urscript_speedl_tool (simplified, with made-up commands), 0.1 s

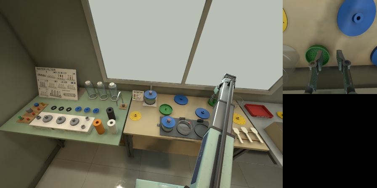R 637 698 683, 0 100 2, -99 -1 13, 34. Base. Camera 801, 0 67 74, 100 0 0

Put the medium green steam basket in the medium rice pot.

speedl(in_tool([-0.133, -0.112, 0.035, 0.00, 0.04, 0.00]), a=5)
rq_move(165)
set_base([0.000, 0.000, 0.00])
